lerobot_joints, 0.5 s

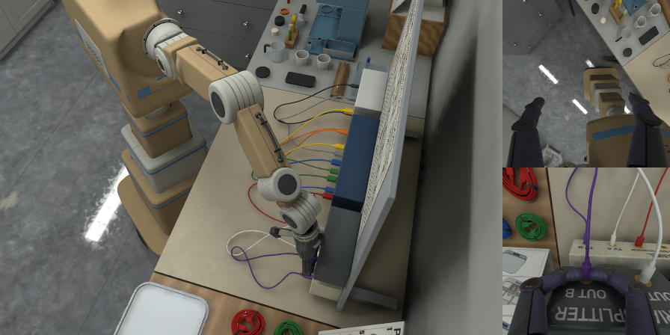R joints 2 113 -97 61 18 41 63, 48 -826 159, 13 -17 -98, 79 62 0, 6, tips 0 -11 129, 0 11 130. L joints 163 -1 -146 77 -74 81 -131, 357 198 486, 0 0 -100, 0 -100 0, 126, tips 0 75 146, 0 -74 147. Torso joints 510. Base. Camera -298 -1099 1177, 31 48 -82, 82 -57 -3
{"right_j1.pos": 2.2, "right_j2.pos": 113.1, "right_j3.pos": -97.0, "right_j4.pos": 61.0, "right_j5.pos": 17.9, "right_j6.pos": 41.4, "right_j7.pos": 62.7, "right_grip.pos": 4, "right_thumb_x.pos": 0.0, "right_thumb_y.pos": -11.2, "right_thumb_z.pos": 129.2, "right_index_x.pos": 0.0, "right_index_y.pos": 11.0, "right_index_z.pos": 130.1, "left_j1.pos": 163.3, "left_j2.pos": -1.4, "left_j3.pos": -146.5, "left_j4.pos": 76.9, "left_j5.pos": -74.1, "left_j6.pos": 81.1, "left_j7.pos": -131.2, "left_grip.pos": 100, "left_thumb_x.pos": 0.0, "left_thumb_y.pos": 74.5, "left_thumb_z.pos": 146.0, "left_index_x.pos": 0.0, "left_index_y.pos": -74.1, "left_index_z.pos": 146.5, "t1.pos": 510.2, "forward.pos": 0.0, "left.pos": 0.0, "turn_left.pos": 0.0}

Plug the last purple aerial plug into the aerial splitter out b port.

{"right_j1.pos": 2.1, "right_j2.pos": 113.2, "right_j3.pos": -97.0, "right_j4.pos": 60.9, "right_j5.pos": 17.9, "right_j6.pos": 41.6, "right_j7.pos": 62.7, "right_grip.pos": 17, "right_thumb_x.pos": 0.0, "right_thumb_y.pos": -21.2, "right_thumb_z.pos": 129.2, "right_index_x.pos": 0.0, "right_index_y.pos": 20.0, "right_index_z.pos": 130.3, "left_j1.pos": 163.5, "left_j2.pos": -1.0, "left_j3.pos": -146.4, "left_j4.pos": 77.2, "left_j5.pos": -74.1, "left_j6.pos": 80.9, "left_j7.pos": -131.3, "left_grip.pos": 100, "left_thumb_x.pos": 0.0, "left_thumb_y.pos": 74.5, "left_thumb_z.pos": 146.0, "left_index_x.pos": 0.0, "left_index_y.pos": -74.1, "left_index_z.pos": 146.5, "t1.pos": 510.1, "forward.pos": 0.0, "left.pos": 0.0, "turn_left.pos": 0.0}
